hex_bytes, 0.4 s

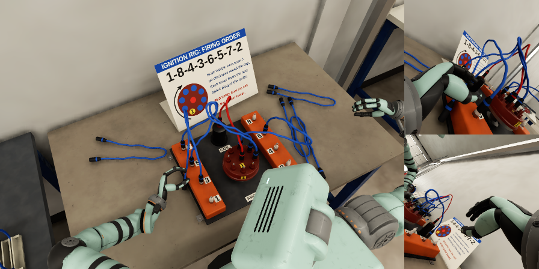R 506 817 643, -86 48 14, -48 -87 3, 22, tips 12 22 104, 20 57 105, 5 57 105. L -86 936 467, 93 1 36, 36 10 -93, 22, tips 12 -22 104, 20 -56 105, 6 -57 105. Base. Camera 1052, -2 83 56, 100 3 0

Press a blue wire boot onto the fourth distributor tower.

800800800800800800B9A8008008008008008008008008008057417269F0571633BA1800800800800800800800800800800800800
